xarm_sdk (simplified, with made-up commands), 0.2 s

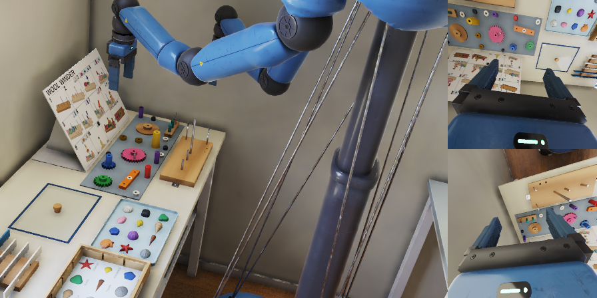R 401 -490 272, 0 0 -100, 0 100 0, 94. L 602 -101 356, 0 0 -100, 0 100 0, 94. Base. Camera -10 1353 1071, 16 -85 -50, -95 -26 15
right.set_servo_cartesian([400.7, -490.1, 272.5, -180.0, 0.0, -180.0])
right.set_gripper_position(850)
left.set_servo_cartesian([602.5, -100.7, 355.7, 180.0, 0.0, -180.0])
left.set_gripper_position(850)
base.move(0.0, 0.0, 0.0)

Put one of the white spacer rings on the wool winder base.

right.set_servo_cartesian([401.0, -490.3, 272.1, -180.0, 0.0, -180.0])
left.set_servo_cartesian([602.8, -100.9, 355.3, 180.0, 0.0, -180.0])
